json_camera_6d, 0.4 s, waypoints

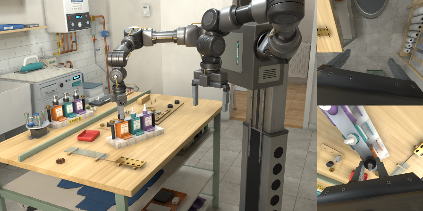R -188 50 1741, 3 95 30, 32 28 -91, 33. L 180 -2 1218, 3 95 30, 75 18 -63, 110. Base. Camera 709, -3 -95 -30
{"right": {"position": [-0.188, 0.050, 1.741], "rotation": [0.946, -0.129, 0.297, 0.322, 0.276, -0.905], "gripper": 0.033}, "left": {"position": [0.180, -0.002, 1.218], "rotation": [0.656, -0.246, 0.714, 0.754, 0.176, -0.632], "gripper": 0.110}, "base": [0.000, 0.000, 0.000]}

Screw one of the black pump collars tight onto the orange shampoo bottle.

{"right": {"position": [-0.189, 0.050, 1.741], "rotation": [0.980, -0.092, 0.177, 0.196, 0.291, -0.936], "gripper": 0.048}, "left": {"position": [0.180, -0.001, 1.218], "rotation": [0.656, -0.246, 0.714, 0.754, 0.176, -0.633], "gripper": 0.110}, "base": [0.000, 0.000, 0.000]}
